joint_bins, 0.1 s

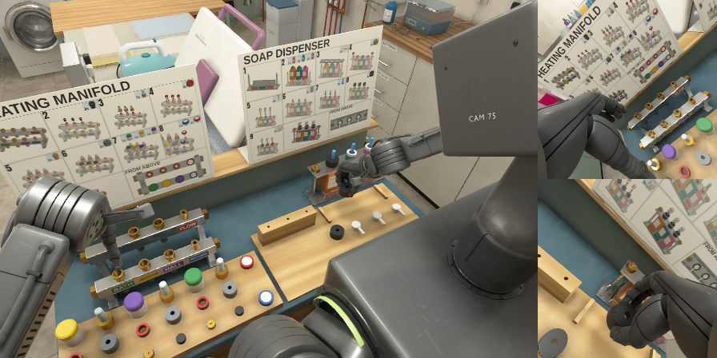R joints 99 59 -124 127 36 -59 88, 469 -213 138, 0 0 -100, 100 0 0, 32, tips 13 17 104, 17 61 106, 3 62 105, -10 55 102, -23 56 92. L joints 137 96 -117 134 78 -79 39, 400 347 332, 0 0 -100, -100 0 0, 81, tips 13 10 103, 18 -89 104, 3 -90 105, -11 -90 102, -24 -88 86. Torso joints 828. Base. Camera -13 275 794, 64 -33 -69, -46 -89 1

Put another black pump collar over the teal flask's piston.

135 130 129 117 144 135 110 53 128 128 128 128 128 128 128 128 128 128 128 128 128 128 128 128 128 128 128 128 128 128 255 128 128 128 128 128 128 128 128 128 128 128 128 128 128 128 128 128 128 128
